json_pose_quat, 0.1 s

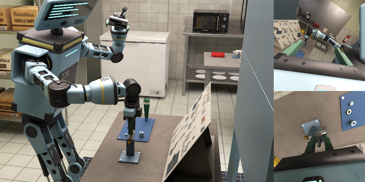R 550 -351 123, 0 0 -100, 3 100 0, 27. L 337 168 506, 21 -97 -12, -94 -23 25, 110. Base. Camera 875 -1691 823, -21 92 -35, 98 22 1
{"right": {"position": [0.550, -0.351, 0.123], "rotation": [0.001, 0.014, 1.000, 0.001], "gripper": 0.027}, "left": {"position": [0.337, 0.168, 0.506], "rotation": [0.479, 0.639, -0.392, 0.457], "gripper": 0.110}, "base": [0.000, 0.000, 0.000]}

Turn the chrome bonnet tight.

{"right": {"position": [0.550, -0.351, 0.124], "rotation": [0.001, 0.251, 0.968, 0.001], "gripper": 0.000}}
